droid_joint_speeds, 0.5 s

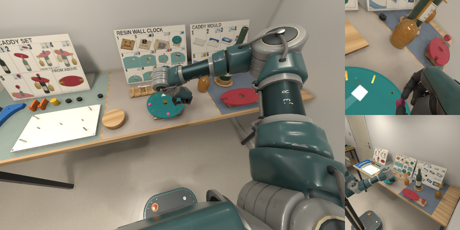R joints 107 32 -120 105 -103 98 -34, 522 -165 40, 0 -1 -100, 26 -97 1, 3, tips 18 33 106, 19 59 108, 6 44 69, -10 40 61, -21 40 56. Torso joints 581. Base. Head -14 53. Camera 126 -20 494, 59 -14 -80, -24 -97 0

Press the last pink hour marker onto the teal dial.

[0.02, -0.01, 0.02, -0.08, 0.01, 0.00, -0.08, 1.00, 0.000, 0.003, -0.001, 0.000, 0.000, 0.000, 0.000, 0.000, -0.009, 0.000, 0.001, -0.006, -0.001, 0.002, -0.005, 0.000, 0.000, 0.000, 0.000, 0.00, 0.00]
